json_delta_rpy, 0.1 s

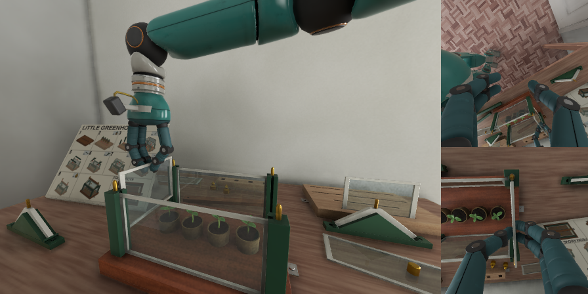R 540 -10 165, 4 4 -100, 62 79 6, 0, tips 0 -8 144, 12 6 146, -12 6 146. L 315 255 312, 0 0 -100, 97 26 0, 45, tips 0 32 146, 12 -31 147, -12 -31 147. Base. Head -22 8. Camera 194 -35 248, 92 -37 -14, -37 -93 0

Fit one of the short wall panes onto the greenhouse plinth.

{"right": {"position": {"x": 0.6, "y": -0.2, "z": -7.0}}}
